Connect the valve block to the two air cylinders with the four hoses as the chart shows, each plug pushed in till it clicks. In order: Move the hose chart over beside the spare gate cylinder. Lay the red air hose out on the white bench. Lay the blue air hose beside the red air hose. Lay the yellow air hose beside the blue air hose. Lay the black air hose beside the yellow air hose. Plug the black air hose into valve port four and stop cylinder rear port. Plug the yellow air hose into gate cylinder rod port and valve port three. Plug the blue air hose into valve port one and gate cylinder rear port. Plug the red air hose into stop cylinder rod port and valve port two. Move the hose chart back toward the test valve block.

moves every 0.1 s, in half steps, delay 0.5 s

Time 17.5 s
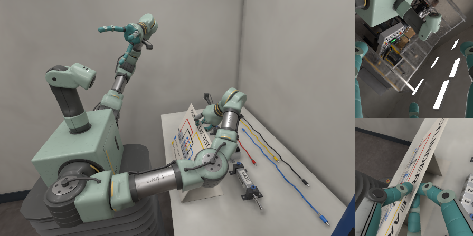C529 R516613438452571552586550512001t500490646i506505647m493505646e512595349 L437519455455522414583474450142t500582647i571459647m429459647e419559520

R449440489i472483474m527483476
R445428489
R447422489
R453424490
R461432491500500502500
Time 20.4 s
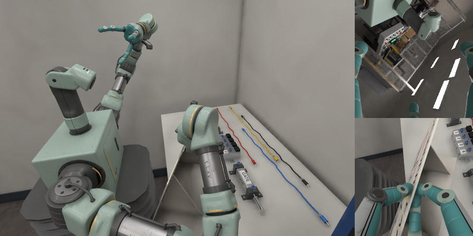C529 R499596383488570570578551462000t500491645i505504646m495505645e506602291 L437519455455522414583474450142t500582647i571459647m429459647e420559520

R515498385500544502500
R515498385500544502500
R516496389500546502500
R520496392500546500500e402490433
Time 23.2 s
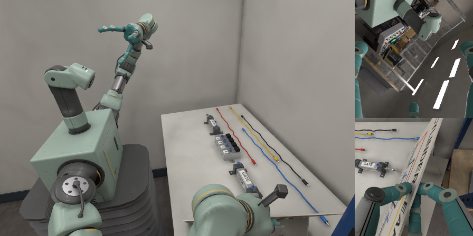C529 R544614322560571537493550414005t500488646i508505646m493506645e472609253 L437519455455522414583474450142t500582647i571459647m429459647e419559520

Rt500501500m498500500
Ri501500500
Rm499500500
hold
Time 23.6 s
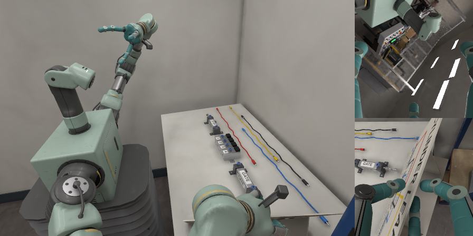C529 R544614321560571537493550414027t500476646i517510646m483511646e472609253 L437519455455522414583474450142t500582647i571459647m429459647e419559520

hold
hold
hold
R498496502
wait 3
R498498500
hold
hold
R497486494 L520508499508492485500t500492500i493504500m507504500
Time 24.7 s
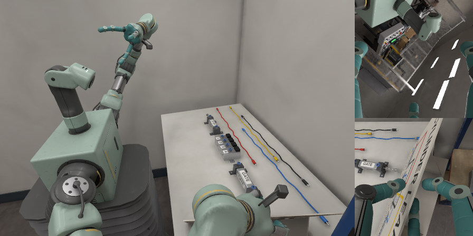C529 R544614322560571537493550414030t500477647i520511647m480511646e472609253 L437519455455522414583474450142t500582647i571459647m429459647e419559520

R496474485 L547520498516482470500t500488500i489506500m511506500
R495462479 L571530495524476453500t500489500i490506500m510506500
R495456475 L583534495530476443500t500491500i491505500m509505500e523464479
R493454475496500499500 L588536493534480438500t500494500i490506500m510506500e523460477
R493454475490500497500 L587536495537482434500t500495500i490506500m510506500e519458476
R493454477482498496500 L587536495539488434500t500495500i491505500m509505500e519460476
R494456483475496493500 L585536495541492435500t500493500i490506500m510506500
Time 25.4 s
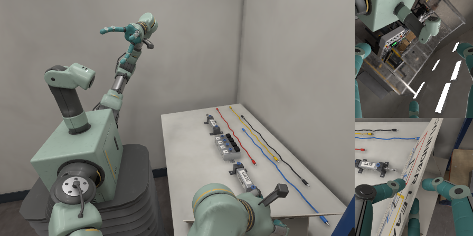C529 R544612321560571537493550414030t500477647i520511647m480511646e472607253 L441521455461529413583470453129t500573647i563464647m437464647e421557519

R495460495469494492500 L583534495543496435500t500492500i490506500m510506500
R495462509467492492500 L581534494544500437500t500492500i490506500m510506500
R495466522467492492500 L579534494544504437500t500492500i490506500m510506500
R496468530467494494500 L577534494546508439500t500492500i490506500m510506500
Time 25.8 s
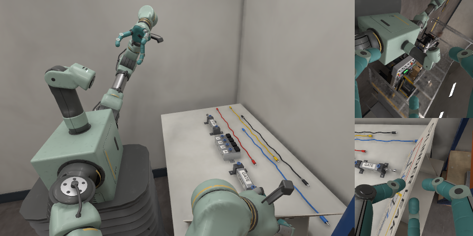C529 R544606318560571536493549413030t500477647i520511647m480511646e472604252 L454527454481550416577454455109t500565647i553469647m447469647e424553516

R495470536467494494500 L575534494548512440500t500491500i489506500m511506500
R495470540469494492500 L575534494550514442500t500490500i495503500m505503500
R495472540469494492500 L573534493550518444500t500488500i495503500m505503500
R497472538469494492500 L573534493549520446500t500488500
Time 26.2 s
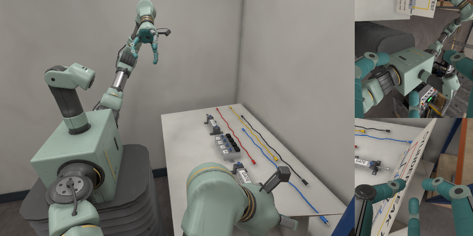C529 R543600316562573527497536407030t500477647i520511647m480511646e474598253 L468533454504570429560441446086t500557647i542476647m458476647e426547513

R497474538469494492500 L571532493551522446500t500497499i494504498m506504498
R497474538471494492500e527438538 L569532493553524448500t500488496i483510493m517510493e509492491
R495474538471494494500e522430535 L567530495553524448500t500496499i497502499m503502499
R495472536471494494500e516426532 L565532494553526452500t500488498i491505497m509505497
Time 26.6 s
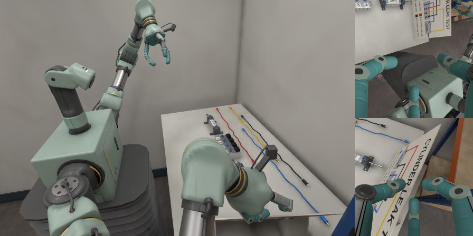C529 R543596320564575516502519402030t500477647i520511647m480511646e481591258 L481539453525581447537441428062t500546647i531482647m469482647e428544511

R495472536471494494500e514426534 L565530494553528452500t500502502i509494504m491494504
R495474536473494492500e511426538 L565532494554530455500
R497476536473494492500e509428539 L565532494556530457500
R495476536473494492500e507428541 L565532494556530457500
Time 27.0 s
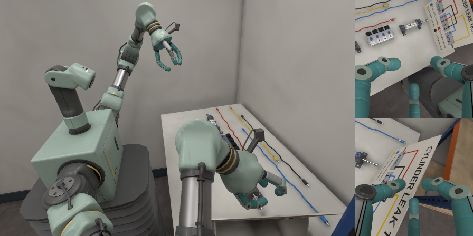C529 R543592327567574504506501400030t500477647i520511647m480511646e487580265 L495546453546583468510459409038t500533645i521488644m479488644e430543509

R496476534472494494500e504428545 L563532494556530459500i502499500m498499500
R496476534472494494500e502428547 L563532494556532459500
R496474534474494495500e500430548 L563532496553530463500
R496476534476494495500e498434548 L563532496549528466500
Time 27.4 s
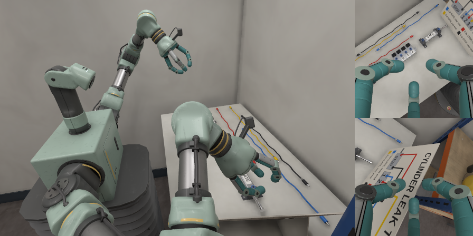C529 R543589331569572496509487401030t500477647i520511647m480511646e489571269 L504550453561577481491483402042t500531646i524486646m476486646e431543509

R496476532e501448542 L561530496535518476500
R496480528 L553526497
R498484518 L537516497
hold
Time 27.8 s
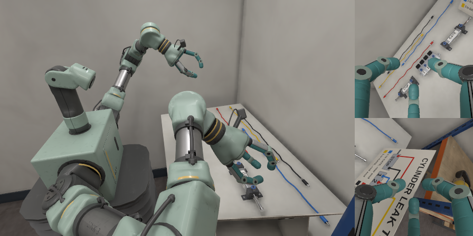C529 R543585337572568487511470405030t500477647i520511647m480511646e489557278 L517556452576564493474521406050t500533647i529483647m472483647e435545509

L506500497
hold
hold
hold
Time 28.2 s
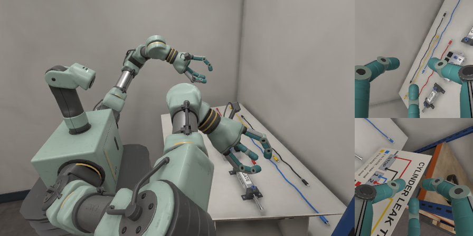C529 R542582342574565483513462408030t500477647i520511647m480511646e489550282 L526560452583556496469541414050t500533647i529483647m471483647e438547509

hold
hold
L498498500
L498498502
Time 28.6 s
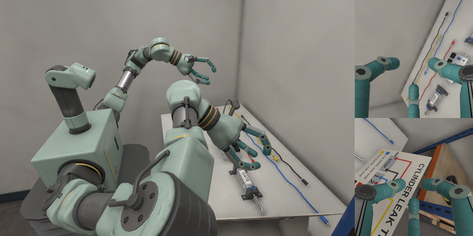C529 R542581343574565483513462408030t500477647i520511647m480511646e489549284 L528561452583555497469542415050t500533647i529483647m471483647e440547509

hold
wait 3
R498500498
R498506500e502510502 L496506498e504512499
R498518500e502522502 L496516498e504522499
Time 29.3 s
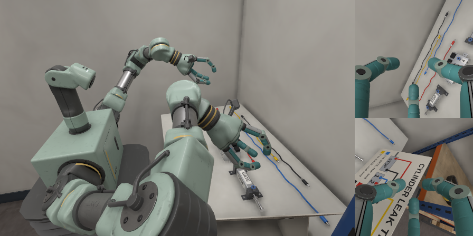C529 R542581343574565483513462408030t500477647i520511647m480511646e489549284 L528561452583555497469542415050t500533647i529483647m471483647e440547509

R496530499e501536504 L498530498e504536499
R498542500e502548502 L498542500e502548498
R498554498e504558502 L498554500e502558500
R498566498e506566501 L498564500e504564502
R496566498e506566501 L498566500e504564502
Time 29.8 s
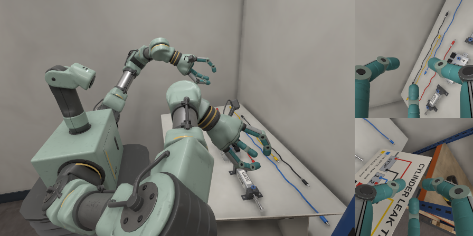C529 R543582343574565483513462408030t500477647i520511647m480511646e489549284 L528561452583555496469542415050t500533647i529483647m471483647e440548509

R496562499e506562501 L498562498e504562502
R496554499e504558502 L496554498e504558501
R498552500e502556502 L496552498e504556501
R498550498e502556502 L496550498e502556498
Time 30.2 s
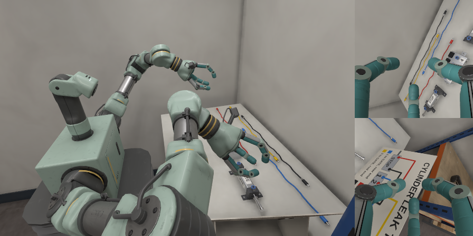C529 R543589343574565483513462408030t500477647i520511647m480511646e489555284 L528569452583555496469542415050t500533647i529483647m471483647e440554509

R498554498e502558502 L498554500e502558498
R498556498e502560502 L498556500e502560500
R498556498e504560502 L498554500e502560500
R498552500e504558502 L498552498e502558500
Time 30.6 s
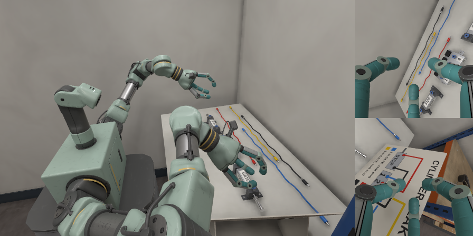C529 R542599343574565483513462408030t500477647i520511647m480511646e490565283 L528579452583555496469542415050t500533647i529483647m471483647e440563509

R498554500e504560502 L498554498e504558501
R498552500e504558502 L498552498e502558498
R498556500e504560502 L498556500e502560500
R498556500e502560502 L498556500e502560500
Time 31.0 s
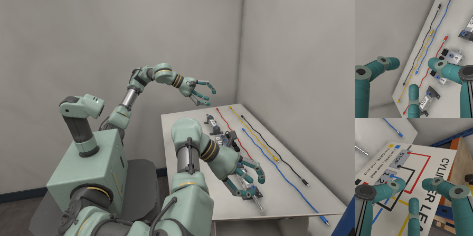C529 R542608343574565483513462408030t500477647i520511647m480511646e489574283 L528587452583555496469542415050t500533647i529483647m471483647e440572509

R496556498e502560502 L498556500e502560500
R496554498e502560502 L498554498e502560500
R496556498e502562502 L496554498e502560498
R498558500e504564502 L496556498e502562498
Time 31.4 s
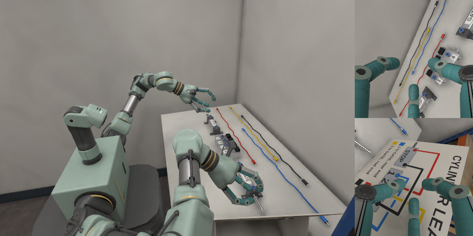C529 R542616343574565483513462408030t500477647i520511647m480511646e490582283 L528596452583555496469542415050t500533647i529483647m471483647e440581509

R498560500e504564502 L496560498e502564500
R498558500e504562502 L498558500e502562500
R498554498e502560502 L498554500e502560500
R498546498e500556502 L498544500e502556498
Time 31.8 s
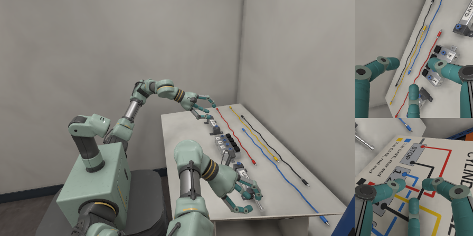C529 R542625343574565483513462408030t500477647i520511647m480511646e490591283 L529605452583555496469542415050t500533647i529483647m471483647e440590509

R498534498m498501501e500546502 L498534498e502546496
R498522498 L498520498e502530496
Le502514498
R500498498500500498500 L500504498
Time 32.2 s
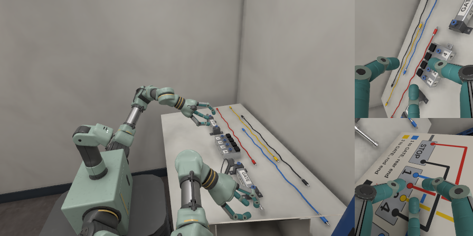C529 R542635343574565483513462408029t500477647i520511647m481511646e490601284 L528615452583555496469542415050t500533647i529483647m471483647e440599509

hold
hold
L498500498
hold
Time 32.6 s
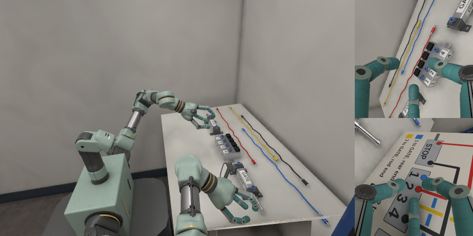C529 R542638343574565483512462408030t500477647i520511647m480512647e489606284 L528618452584555496469542415050t500533647i529483647m471483647e440605509

R498496498 L498496498
R498488498e502494500 L498488498e504492499
R498474498e502480500 L498474498e504478499
R498456498e502462500 L498456498e504462499
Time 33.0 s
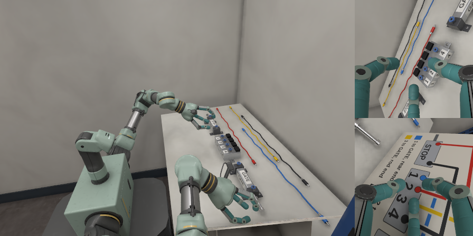C529 R542638343575564483512462408030t500477647i520511647m480512647e489606284 L528619452583555497469542415050t500533647i529483647m471483647e440605509

R498440500e502448502 L496440498e502448498
R498430500e500440502 L496430499e502440496
R498430500e500440502 L498430500e502438496
R498434500e500440502 L498434500e502440498
R498440500e502444500 L498440500e504444499
R498442500e504446501 L498442498e504444501
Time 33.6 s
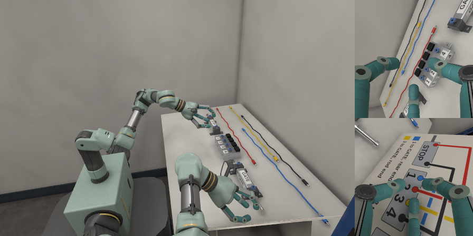C529 R542635343575564483512462408030t500477647i520511647m480512647e489604284 L528616452583555497469542415050t500533647i529483647m471483647e440603509

R498440498e504446501 L498440498e504444501
R498440498e504444501 L498438498e504442499
R498438498e502444500 L498438500e504442501
R498440500e502444500 L498440500e504442501
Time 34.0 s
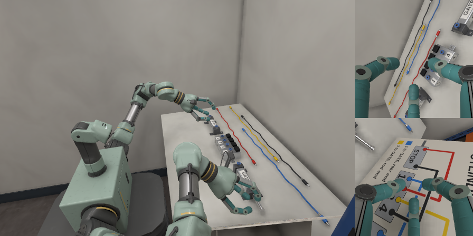C529 R542623343575564483512462408030t500477647i520511647m480512647e488592284 L528605452583555496469542415050t500533647i529483647m471483647e440591509

R498440500e504444501 L498442500e502444500
R498440500e502444500 L498440500e502444500
R498442500e502446500 L498440500e504444499
R498444498e502448500 L496442498e504446501
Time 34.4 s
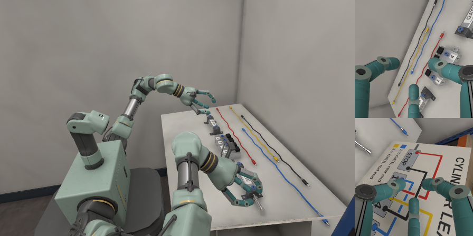C529 R542616343575564483512462408030t500477647i520511647m480512647e488585284 L528597452583555496469542415050t500533647i529483647m471483647e440584509

R498444498e504448501 L496442498e504446499
R498446498e504450501 L496448498e504446501
R498454500e506454501 L498456500e504450502
R496468499e506468501 L498470500e504464502
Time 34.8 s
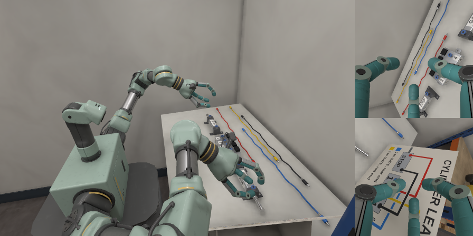C529 R542606343575564483512462408030t500477647i520511647m480512647e488576284 L528588452583555496469542415050t500533647i529483647m471483647e440575509

Re506484501
hold
hold
hold
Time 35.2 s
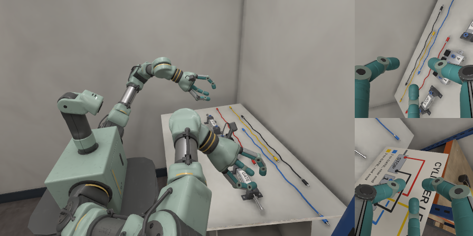C529 R542598343575564483512462408030t500477647i520511647m480512647e488567284 L528579452583555497469542415050t500533647i529483647m471483647e440567509

hold
B501502500
B502510500
L498496500 B504521500
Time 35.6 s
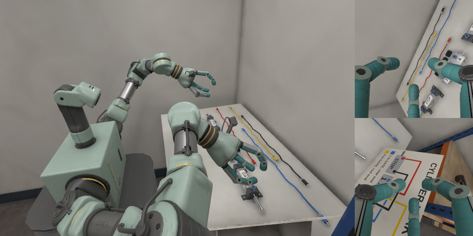C529 R542594343575564483512462408030t500477647i520511647m480512647e489563284 L528576452583555497469542415050t500533647i529483647m471483647e440562509

B505534500
R498496514 B507544500
B509554499
R497496506500500500500 B511560499
B512566499
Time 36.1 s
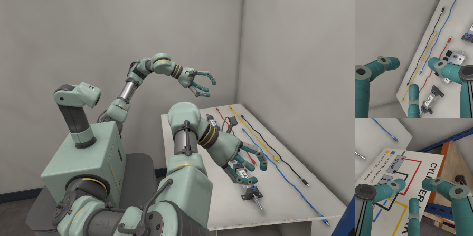C529 R542594343575564484512463408030t500477647i520511647m480512647e489563285 L528575453583555497469542415050t500533647i529483647m471483647e440562510

B512568500
B512570500
B512568500
B511565499
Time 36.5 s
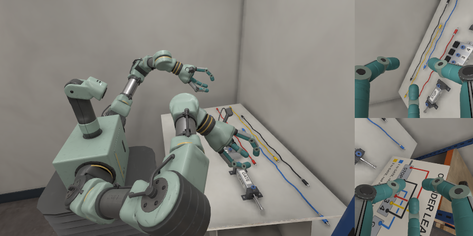C529 R543594361575564483512462408030t500477647i520511647m480512647e490563302 L529576470583555497469542415050t500533647i529483647m471483647e440563527

B510559500
B509552500
B508543500
B505532499
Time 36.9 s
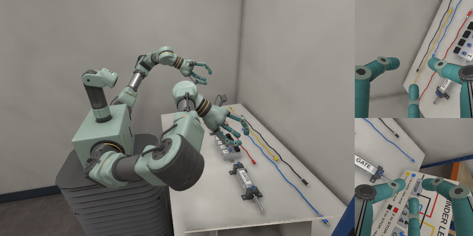C529 R545595387574565483512463408030t500477647i520511647m480512647e491563328 L531576496583555496469542415050t500533647i529483647m471483647e442562553

B503520500
hold
hold
hold
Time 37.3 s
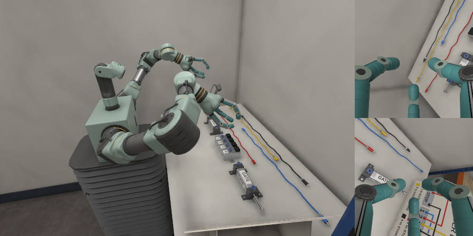C529 R545594413574565483512462408030t500477647i520511647m480512647e492563352 L532576522583555496469542415050t500533647i529483647m471483647e443562578

hold
hold
hold
hold
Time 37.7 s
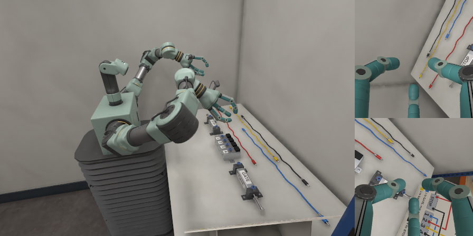C529 R546594422574565483512462408030t500477647i520511647m480512647e492563361 L532576531583555496468542415050t500533647i529483647m471483647e444562587

hold
hold
hold
Lt500508502i507496502m493496502
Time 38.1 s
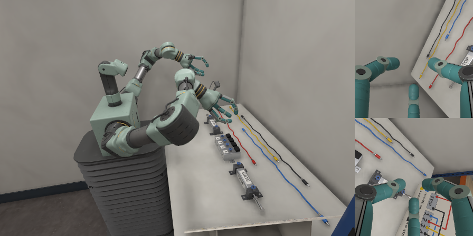C529 R546594420574565483512463408030t500477647i520511647m480512647e492563361 L532575529583555496468542415050t500533647i529483647m471483647e444562587

Lt500521504i521488504m479488504
Lt500536503i534481502m466481502
Lt500539499i535480498m465480498
Li525486496m475486496
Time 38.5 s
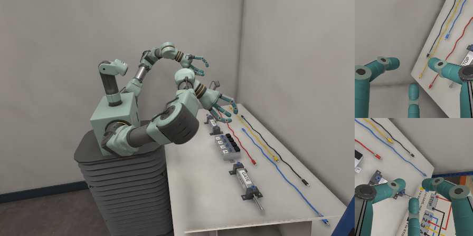C529 R546594421574565483512463408030t500477647i520511647m480512647e492563361 L532576530583555496468542415050t500533647i529483647m471483647e444562587

Lt500517496
hold
hold
Rt500499500 Lt500500499
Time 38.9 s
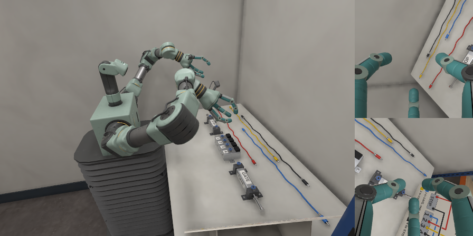C529 R546594421574565483512463408030t500477647i520511647m480512647e492563361 L532576530583555496468542415105t500560651i553470651m447470651e444562587

Rt500490503i509505503m492505503 Lt500499500
Rt500474505i526515505m475515505
Rt500456503i542524502m459524502
Rt500450497i543525497m457524497
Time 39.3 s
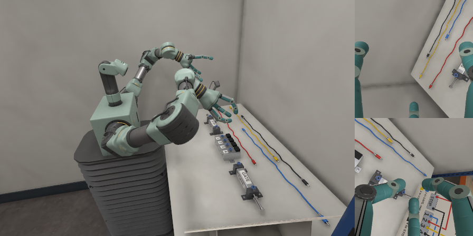C529 R546594421574565483512463408030t500477647i520511647m480512647e492563361 L532576530583555496468542415142t500582647i571459647m429459647e444562587

Rt500466495m470517494
Rt500483495
Rt500495498
hold
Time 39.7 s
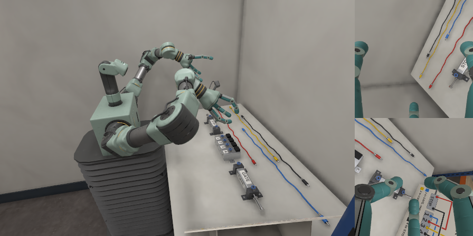C529 R546594421574565483512463408062t500461651i534519651m466520651e492563361 L532576530583555496468542415142t500582647i571459647m429459647e444562587

hold
hold
R509518507502508502500t500507500i496498500m505497500e512500518 L505518511498486502500t500495500i496502500m504502500
R521538513503518504500t500513500i490494500m511494500e522498535 L513538522496472503500t500488500i490506500m510506500
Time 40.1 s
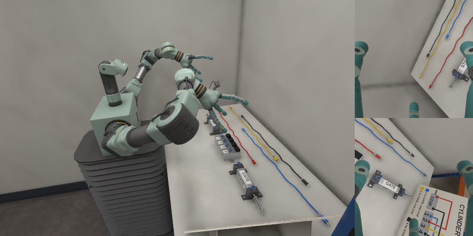C529 R546594421574565483512463408142t500420647i569540647m431540647e492563361 L532576530583555496468542415142t500582647i571459647m429459647e444562587

R530556520505526507500t500512500i490494500m511494500e532500552 L522560535495460507500
R535564523507528507500t500510500i491495500m510494500e533500559 L527570542493454507500t500490499i492505499m508505499
R535566525507528507500t500506500i491495499m510494500 L530578546493452507500t500493500i492504499m508504499
R535566523507530507500t500505500i491495500m510494500 L530582548493450507500t500494500i491505499m509505499
